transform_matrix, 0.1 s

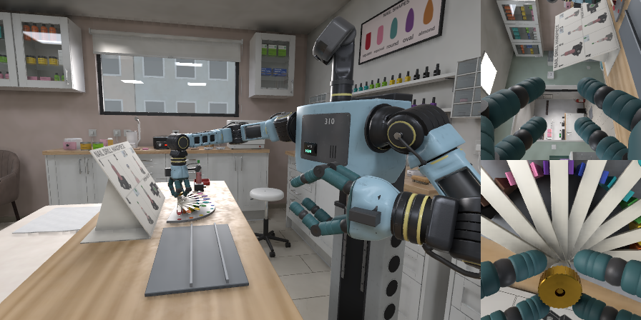R 462 -401 51, 0 0 -100, -11 99 0, 16, tips 19 -16 109, 19 16 109, -19 16 109, -19 -16 109. L 392 263 228, 34 -94 0, 0 0 -100, 24, tips 19 20 131, 19 -20 131, -19 -20 131, -19 20 131. Base. Camera 658 582 336, -42 -90 -13, -91 42 1
right matrix: -0.994 -0.106 0.001 0.462 -0.106 0.994 0.002 -0.401 -0.001 0.002 -1.000 0.051; gripper: 0.016; thumb: 0.019 -0.016 0.109; index: 0.019 0.016 0.109; middle: -0.019 0.016 0.109; ring: -0.019 -0.016 0.109
left matrix: -0.942 0.002 0.336 0.392 -0.336 -0.002 -0.942 0.263 -0.001 -1.000 0.003 0.228; gripper: 0.024; thumb: 0.019 0.020 0.131; index: 0.019 -0.020 0.131; middle: -0.019 -0.020 0.131; ring: -0.019 0.020 0.131
base: 0.000 0.000 0.000

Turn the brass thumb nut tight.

right matrix: -0.718 -0.696 -0.002 0.461 -0.696 0.718 0.002 -0.401 0.000 0.002 -1.000 0.051
left matrix: -0.942 0.002 0.336 0.392 -0.336 -0.001 -0.942 0.263 -0.002 -1.000 0.002 0.228; middle: -0.019 -0.019 0.131
